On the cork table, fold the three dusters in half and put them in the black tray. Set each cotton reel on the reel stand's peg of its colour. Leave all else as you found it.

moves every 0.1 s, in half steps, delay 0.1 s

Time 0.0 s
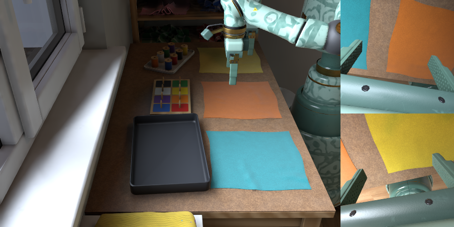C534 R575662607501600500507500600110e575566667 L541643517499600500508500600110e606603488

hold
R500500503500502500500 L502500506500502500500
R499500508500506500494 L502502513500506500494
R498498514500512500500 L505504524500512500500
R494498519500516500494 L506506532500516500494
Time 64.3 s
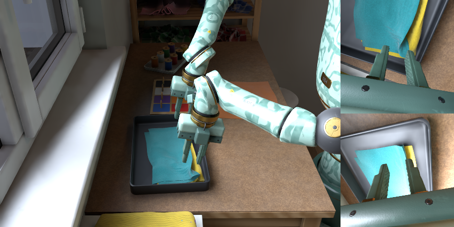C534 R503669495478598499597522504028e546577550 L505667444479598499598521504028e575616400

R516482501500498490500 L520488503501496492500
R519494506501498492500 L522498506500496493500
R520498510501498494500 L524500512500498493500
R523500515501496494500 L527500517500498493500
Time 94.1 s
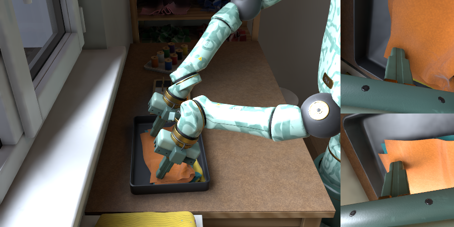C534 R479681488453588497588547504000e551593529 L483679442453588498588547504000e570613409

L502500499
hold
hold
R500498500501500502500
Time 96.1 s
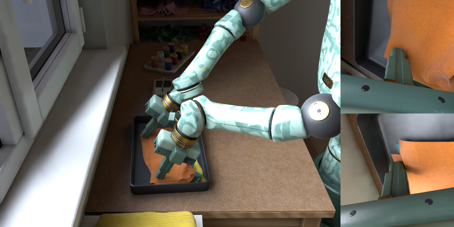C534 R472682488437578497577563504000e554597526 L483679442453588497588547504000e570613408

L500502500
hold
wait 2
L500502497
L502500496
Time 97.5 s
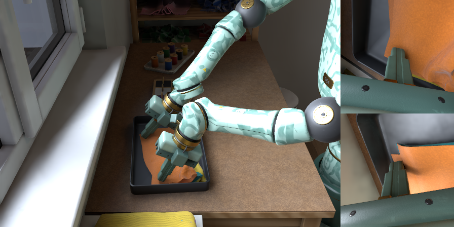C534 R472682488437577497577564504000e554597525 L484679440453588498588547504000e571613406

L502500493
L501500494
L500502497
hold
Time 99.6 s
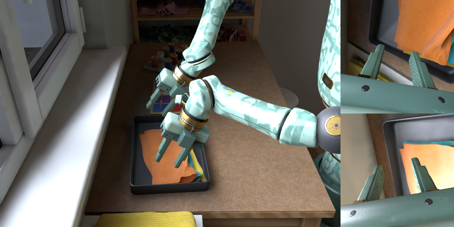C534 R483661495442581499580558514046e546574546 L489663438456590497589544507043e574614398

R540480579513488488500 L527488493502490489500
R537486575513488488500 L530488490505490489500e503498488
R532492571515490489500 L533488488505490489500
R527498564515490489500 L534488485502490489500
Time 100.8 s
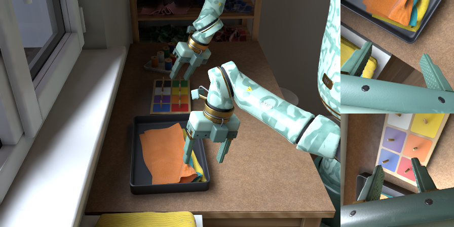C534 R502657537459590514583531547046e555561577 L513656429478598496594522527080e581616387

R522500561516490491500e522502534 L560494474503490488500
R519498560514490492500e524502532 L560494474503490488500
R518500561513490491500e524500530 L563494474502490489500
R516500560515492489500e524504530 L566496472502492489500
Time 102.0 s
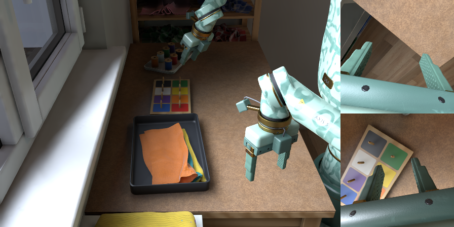C534 R510656570469590531574503567046e567561593 L547654414498600500590502543080e600612365

R503500510 L511500495
L504500499
hold
hold
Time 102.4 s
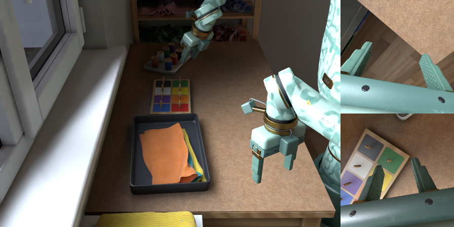C534 R510656572470590532574500568046e568561594 L550654413500600500590500544080e601611363

hold
hold
L499500498
hold
L502500499
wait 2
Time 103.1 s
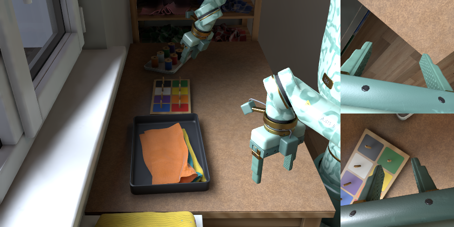C534 R510656572470590532574500567046e568561593 L550654413500600500590500544080e601611363

L500500500
B500498501
B499491504
B498481508
B498470511
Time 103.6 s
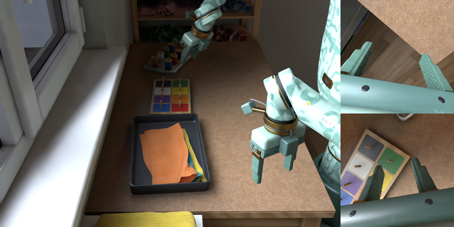C534 R510656572470590532574500568046e567561595 L550654413500600500590500544080e602611364

B498462514
B497455517
B497452519
B497450520
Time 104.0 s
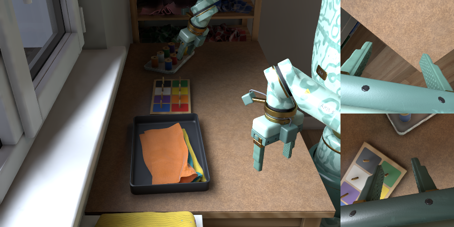C534 R506656583469590531571500571046e563561607 L553654425500600500588500548080e607611378

B497450519
B497452518
B497457516
B498465514
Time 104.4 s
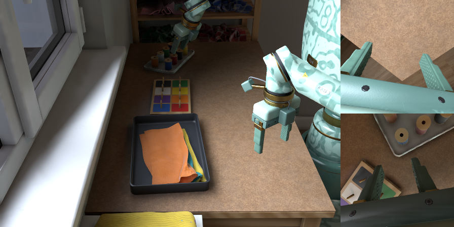C534 R501657596467590529567500574046e556561623 L556654442500600500585500553080e612611397

B498474510
B499484507
B499493503
hold
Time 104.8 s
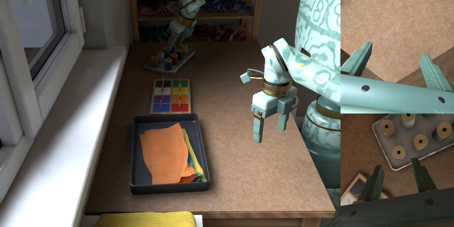C534 R497657604466590528564500577046e551561632 L557654451500600499583501555080e615611408

hold
hold
hold
R500506503
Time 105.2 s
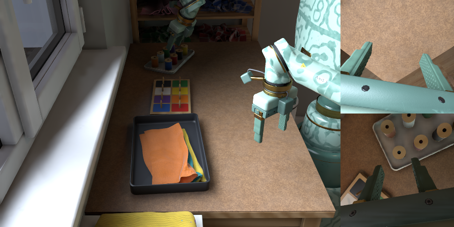C534 R497656604466590528564500577046e551561633 L557654451500600500583500556080e615611408

R500512503
R498520504
R495526506
R494534509
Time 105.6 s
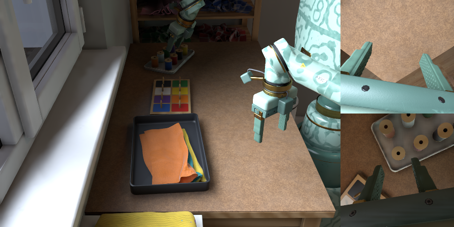C534 R497659604466590528564500577046e551563632 L557654451500600500583500556080e615611408

R493540510
R491542511
R489542513
R489540513
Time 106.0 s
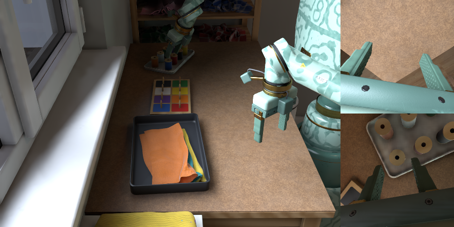C534 R495667606467590528564500577046e550568630 L557654451500600500583500556080e615611408

R488538511
R488534511
R490528510
R491520509
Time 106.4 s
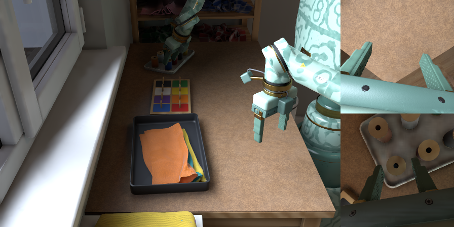C534 R493676609467590528564500577046e548573627 L557654451500600500583500556080e615611408

R494514505
hold
hold
R500498500
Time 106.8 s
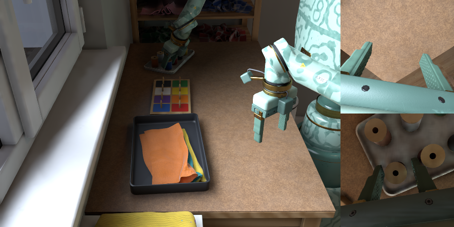C534 R491679610467590528564500577046e548576626 L557654451500600500583500556080e615611408

hold
R500500500500500500495
hold
hold
R500498500500500500495
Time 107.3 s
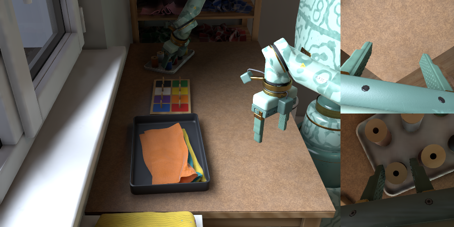C534 R491679610467590528564500577041e548576626 L557654451500600500583500556080e615611408

hold
R500498500500500500495
hold
R501500502500500500495
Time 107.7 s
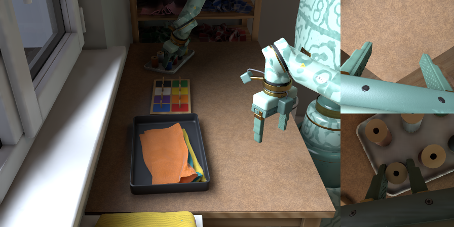C534 R491679610467590528564500577031e548576626 L557654451500600500583500556080e615611408

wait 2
R502500499
R502500499500500500495
hold
R500500500
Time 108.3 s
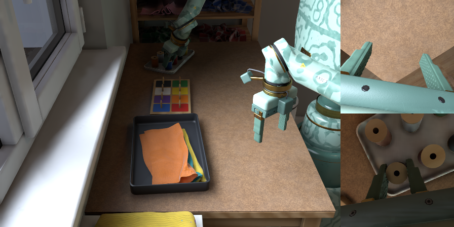C534 R491679610467590528564500577029e548576626 L557654451500600500583500556080e615611408

hold
R500498500
R500494500
R500486500
R500478500
R501472502
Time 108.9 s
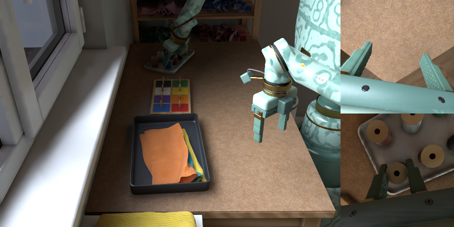C534 R491677610467590528564500577029e548575626 L557654451500600500583500556080e615611408

R503468500
R502462499
R500456490
R499454481
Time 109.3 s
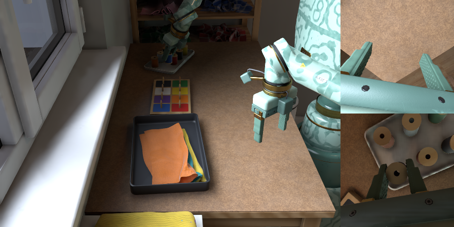C534 R491670610466590528564500577029e549571629 L557654451500600500583500556080e615611408

R497462472500494500500
R496474464500490500500
R494480455500486500500
R496482446500486500500
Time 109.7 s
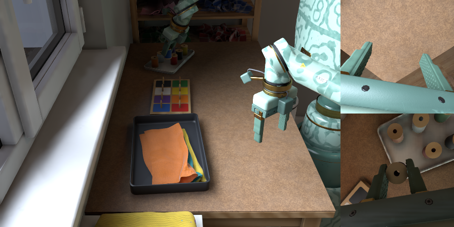C534 R490663603465590526560500580029e549566629 L557654451500600500583500556080e615611408

R495486439500484500500
R495486435500484500500
R494488430500484500500
R493490429500484500500
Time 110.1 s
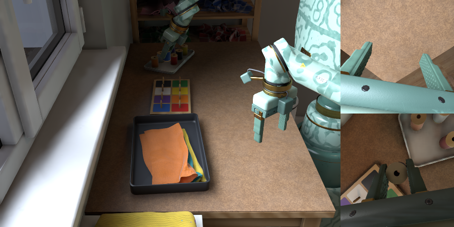C534 R489660590462590522551500586029e545565624 L557654451500600500583500556080e615611408

R491492427500484500500
R493494426498484501500
R495496429498484501500
R493496433500484500500
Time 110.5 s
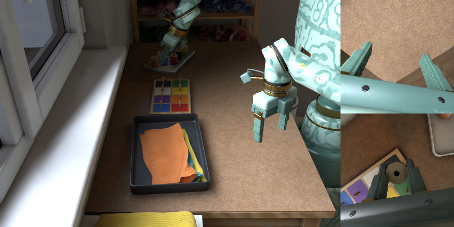C534 R488659575460590517540500591029e541565615 L557654451500600500583500556080e615611408

R493498436500484500500
R495498435500486500500
R495500435500486500500
R496500436500486500500
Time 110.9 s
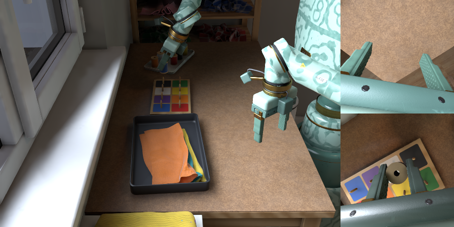C534 R486658561458590513530500595029e538565606 L557654451500600500583500556080e615611408

R494502438500484500500
R494502438498484501500
R494502438498486501500
R494502438500486500500
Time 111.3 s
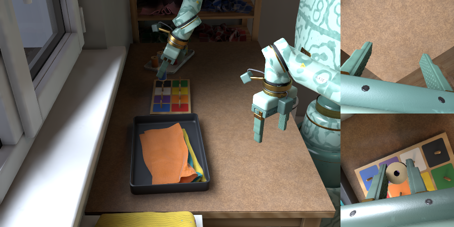C534 R485659547457590508519500598029e536567597 L557654451500600500583500556080e615611408

R496504441500486500500
R497504448500488500500
R497504455498490501500
R497502458498490501500
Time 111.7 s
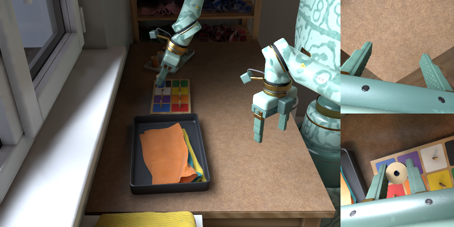C534 R484660535457590504510500599029e535569588 L557654451500600500583500556080e615611408

R497504465500492500500
R499504471500494500500
R501502477500494500500
R498500484
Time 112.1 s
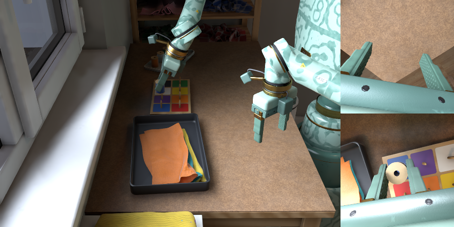C534 R484661528457590502505500600029e535571582 L557654451500600500583500556080e615611408

R499500491501498502500
R500500497
hold
hold
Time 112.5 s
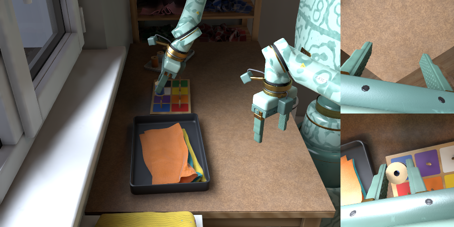C534 R483662526456590502503500600029e535572580 L557654451500600500583500556080e615611408

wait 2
R501502502
R502504503
R502506503
R502510503
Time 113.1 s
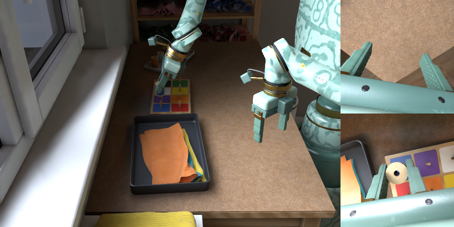C534 R484662527456590502503500600029e535572580 L557654451500600500583500556080e615611408

R504512505
R504514505
R502514503
R503514500
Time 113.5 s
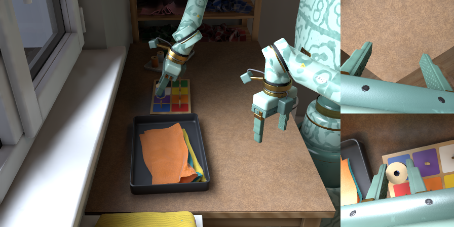C534 R484665528456590502503500600029e536574580 L557654451500600500583500556080e615611408

R503514500
R501514502
R500514500
R500510500
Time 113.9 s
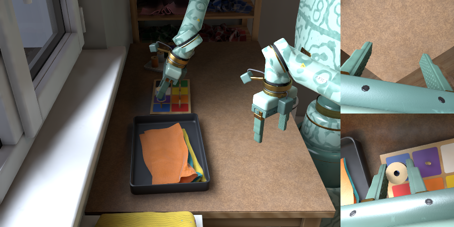C534 R484668528456590502503500600029e536576580 L557654451500600500583500556080e615611408

R500508500
R500506500
hold
hold
